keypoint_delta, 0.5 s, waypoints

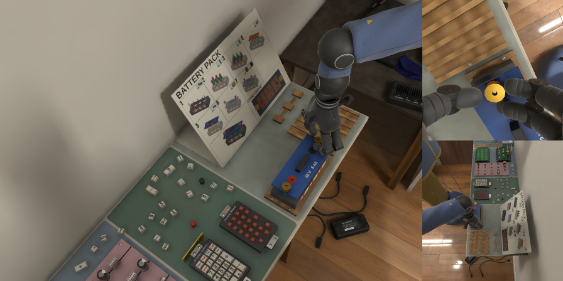R 220 995 636, 0 100 0, 38 0 -93, 24, tips 0 -24 158, 15 23 160, -15 22 160. Base. Camera 1092, -8 83 55, 100 9 0

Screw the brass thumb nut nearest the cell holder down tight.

R500505498479499468522499533t500499500i500499500m500500500 B500500500
